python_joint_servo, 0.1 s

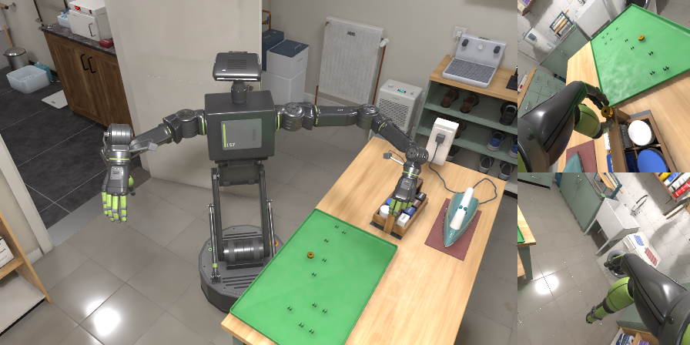R joints 86 57 -40 89 63 -105 27, 519 -396 351, 0 0 -100, 99 -16 0, 96, tips 15 -12 123, 21 106 124, 4 106 125, -13 107 122, -28 104 102. L joints 75 88 -76 72 121 -67 -57, 427 563 131, 1 0 -100, -82 57 -1, 29, tips 16 -26 124, 24 -70 126, 6 -70 126, -10 -41 59, -22 -40 53. Torso joints 435. Base. Camera 1485 -104 1256, -76 10 -64, 12 99 0
right.servo_j([1.497, 0.990, -0.697, 1.556, 1.092, -1.827, 0.465])
right.gripper.move(0.096)
right.move_thumb(0.015, -0.012, 0.123)
right.move_index(0.021, 0.106, 0.124)
right.move_middle(0.004, 0.106, 0.125)
right.move_ring(-0.013, 0.107, 0.122)
right.move_little(-0.028, 0.104, 0.102)
left.servo_j([1.314, 1.536, -1.323, 1.260, 2.104, -1.163, -1.003])
left.gripper.move(0.029)
left.move_thumb(0.016, -0.026, 0.124)
left.move_index(0.024, -0.070, 0.126)
left.move_middle(0.006, -0.070, 0.126)
left.move_ring(-0.010, -0.041, 0.059)
left.move_little(-0.022, -0.040, 0.053)
torso.move(0.435)
base.move(0.000, 0.000, 0.000)

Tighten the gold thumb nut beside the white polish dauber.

right.servo_j([1.509, 0.981, -0.700, 1.544, 1.088, -1.833, 0.459])
left.servo_j([1.296, 1.636, -1.327, 1.478, 1.888, -0.944, -0.486])
left.gripper.move(0.031)
left.move_thumb(0.015, -0.024, 0.125)
left.move_index(0.023, -0.070, 0.126)
left.move_ring(-0.010, -0.040, 0.064)
left.move_little(-0.021, -0.038, 0.056)
torso.move(0.431)
